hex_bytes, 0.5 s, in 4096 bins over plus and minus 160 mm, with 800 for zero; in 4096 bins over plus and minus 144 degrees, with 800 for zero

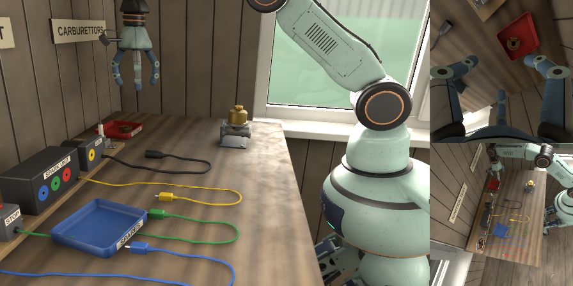R -216 164 892, 0 100 0, -28 0 96, 90, tips 0 -53 147, 46 26 147, -46 27 147. Base. Camera 325, 1 36 93, 100 -4 0

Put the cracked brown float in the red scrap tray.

done
